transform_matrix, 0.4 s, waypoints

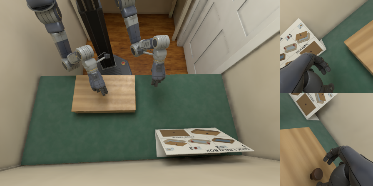R 488 -64 951, 10 -6 -99, 99 13 9, 54, tips 15 11 124, 24 80 125, 6 80 126, -10 40 64, -22 40 58. L 539 247 983, -1 0 -100, -96 29 0, 30, tips 15 -24 124, 24 -69 126, 6 -69 125, -10 -40 66, -21 -39 59. Base. Camera 831 24 1735, -30 15 -94, 32 95 5
right matrix: -0.126 0.987 0.097 0.488 0.990 0.132 -0.057 -0.064 -0.070 0.089 -0.994 0.951; gripper: 0.054; thumb: 0.015 0.011 0.124; index: 0.024 0.080 0.125; middle: 0.006 0.080 0.126; ring: -0.010 0.040 0.064; little: -0.022 0.040 0.058
left matrix: -0.290 -0.957 -0.005 0.539 -0.957 0.290 -0.001 0.247 0.002 0.005 -1.000 0.983; gripper: 0.030; thumb: 0.015 -0.024 0.124; index: 0.024 -0.069 0.126; middle: 0.006 -0.069 0.125; ring: -0.010 -0.040 0.066; little: -0.021 -0.039 0.059
base: 0.000 0.000 0.000

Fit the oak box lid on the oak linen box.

right matrix: -0.127 0.987 0.096 0.503 0.989 0.133 -0.057 -0.069 -0.069 0.088 -0.994 1.008; gripper: 0.052; thumb: 0.015 0.012 0.124; index: 0.024 0.081 0.125; ring: -0.010 0.040 0.066; little: -0.022 0.040 0.059
left matrix: -0.290 -0.957 -0.006 0.539 -0.957 0.290 -0.001 0.247 0.002 0.005 -1.000 0.983; index: 0.024 -0.070 0.126; ring: -0.010 -0.041 0.066
base: 0.000 0.001 0.000
